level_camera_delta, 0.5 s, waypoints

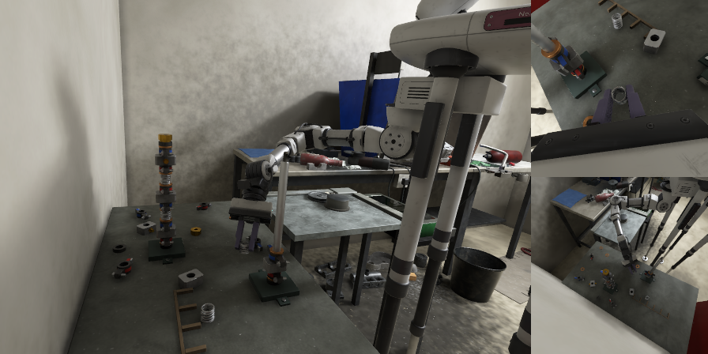R -26 358 677, -10 71 -70, -99 0 14, 24. Base. Camera 1167, 2 25 97, 100 -8 0

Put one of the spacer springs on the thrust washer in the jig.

R502315469500474500476 B500500500
